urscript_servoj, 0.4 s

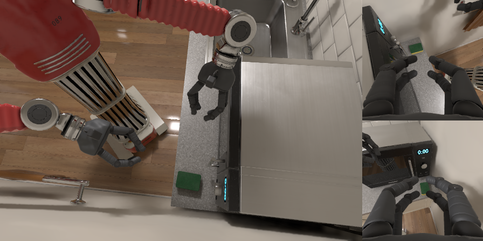R joints 126 24 -125 107 -130 32 -5, 627 6 325, 72 44 -53, 52 -86 0, 14, tips 18 -15 146, 18 15 146, -18 15 147, -18 -15 146. L joints 121 -15 127 72 -90 -91 -25, 646 229 310, 24 -59 -77, -93 -38 0, 23, tips 18 20 147, 18 -19 147, -18 -19 147, -18 19 146. Torso joints 538. Camera 792 59 867, -28 17 -94, 63 77 -4
servoj([2.2003, 0.4218, -2.1797, 1.8588, -2.2749, 0.5524, -0.0825]) # right
rq_move(227) # right
set_thumb([0.018, -0.015, 0.146]) # right
set_index([0.018, 0.015, 0.146]) # right
set_middle([-0.018, 0.015, 0.147]) # right
set_ring([-0.018, -0.015, 0.146]) # right
servoj([2.1173, -0.2697, 2.2194, 1.2641, -1.5780, -1.5923, -0.4324]) # left
rq_move(209) # left
set_thumb([0.018, 0.020, 0.147]) # left
set_index([0.018, -0.019, 0.147]) # left
set_middle([-0.018, -0.019, 0.147]) # left
set_ring([-0.018, 0.019, 0.146]) # left
set_torso([0.538])

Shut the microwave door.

set_thumb([0.018, -0.015, 0.147]) # right
set_index([0.018, 0.015, 0.147]) # right
set_middle([-0.018, 0.016, 0.146]) # right
set_ring([-0.018, -0.015, 0.147]) # right
servoj([2.2165, -0.2644, 2.2030, 1.2774, -1.5404, -1.5776, -0.2665]) # left
rq_move(174) # left
set_thumb([0.018, 0.028, 0.147]) # left
set_index([0.018, -0.028, 0.147]) # left
set_middle([-0.018, -0.028, 0.147]) # left
set_ring([-0.018, 0.028, 0.146]) # left
